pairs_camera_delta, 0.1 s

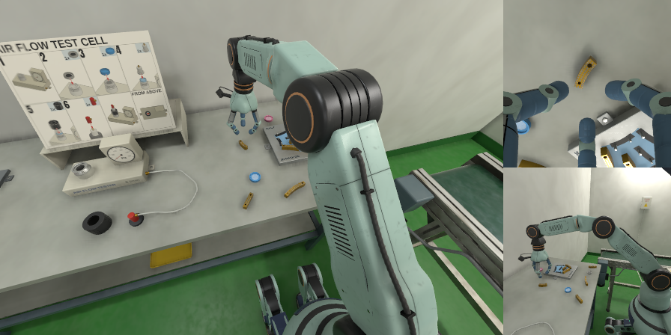R -29 -146 689, -3 64 77, 82 -43 39, 42, tips 0 -29 147, 25 14 146, -25 14 146. Base. Head -14 52. Camera 1364, 0 -62 -79

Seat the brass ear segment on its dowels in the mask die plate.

position x=+2 y=+12 z=+16 rotation rx=+0.5 ry=+0.8 rz=-0.6 thumb thumb_x=+0 thumb_y=+0 thumb_z=+0 index index_x=+0 index_y=+0 index_z=+0 middle middle_x=+1 middle_y=-1 middle_z=+0 | base forward=+0 left=+0 turn_left=+0.0 | head pan=-0.1 tilt=-0.1
